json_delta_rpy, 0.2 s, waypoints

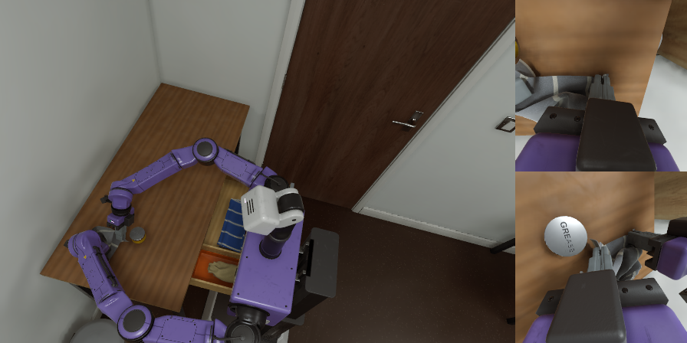R 602 -25 170, 1 45 -89, 17 88 45, 3. L 632 82 133, 0 0 -100, 27 96 0, 3. Base. Camera 138 354 1365, 1 -58 -82, -97 -21 14

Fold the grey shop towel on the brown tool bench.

{"right": {"position": {"x": 0.7, "y": 0.1, "z": -0.5}, "rotation": {"roll": 0.1, "pitch": 0.1, "yaw": 0.0}, "grip": 0.01}, "left": {"position": {"x": -0.8, "y": -4.4, "z": -3.2}, "rotation": {"roll": 0.1, "pitch": 0.0, "yaw": 0.0}, "grip": 0.00}, "base": {"forward": -0.1, "left": 0.0, "turn_left": 0.0}}
